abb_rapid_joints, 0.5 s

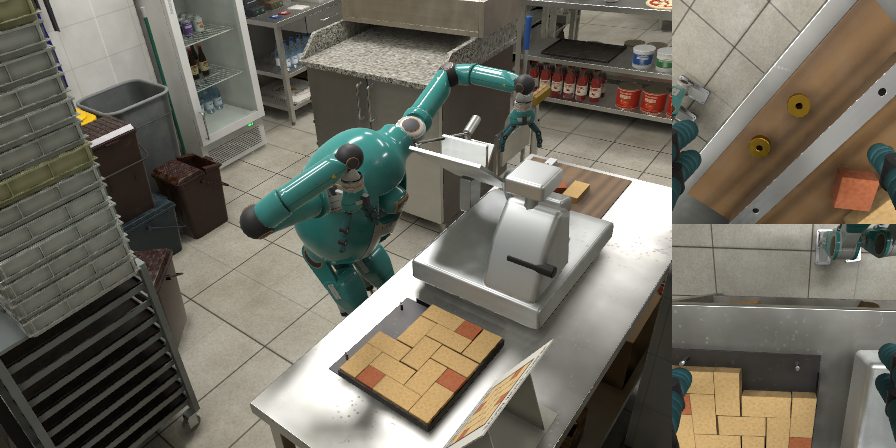R joints 134 118 -66 128 131 -115 -40, 270 -359 262, 0 0 -100, 0 100 0, 126, tips 0 -75 146, 12 74 147, -12 74 147. L joints 94 120 -69 104 -69 89 42, 377 522 137, 1 -1 -100, 83 56 0, 119, tips 0 69 146, 12 -68 147, -12 -67 147. Torso joints 404. Base. Camera 1100 -1392 1190, -55 62 -56, 80 59 -12
T_ROB_R: MoveAbsJ [133.7,117.6,-66.0,128.2,130.9,-114.6,-40.3], vmax, fine, tool0;
T_ROB_R: g_MoveTo 126.1;
T_ROB_R: Set_thumb [0.0,-74.9,145.6];
T_ROB_R: Set_index [11.5,73.7,146.7];
T_ROB_R: Set_middle [-11.5,73.7,146.7];
T_ROB_L: MoveAbsJ [94.3,120.2,-69.1,103.7,-69.4,88.9,42.4], vmax, fine, tool0;
T_ROB_L: g_MoveTo 118.9;
T_ROB_L: Set_thumb [0.0,68.6,145.7];
T_ROB_L: Set_index [11.5,-67.5,146.5];
T_ROB_L: Set_middle [-11.5,-67.4,146.6];
Set_torso [404.3];
Set_base [0.0,0.0,0.0];

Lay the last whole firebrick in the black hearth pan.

T_ROB_R: MoveAbsJ [133.8,117.6,-65.9,128.1,130.9,-114.7,-40.3], vmax, fine, tool0;
T_ROB_R: Set_index [11.5,73.6,146.8];
T_ROB_L: MoveAbsJ [99.0,93.5,-68.9,79.2,-78.7,94.0,74.8], vmax, fine, tool0;
T_ROB_L: Set_thumb [0.0,68.8,145.3];
T_ROB_L: Set_index [11.5,-67.9,146.2];
T_ROB_L: Set_middle [-11.5,-67.8,146.1];
Set_base [0.0,-0.1,0.0];
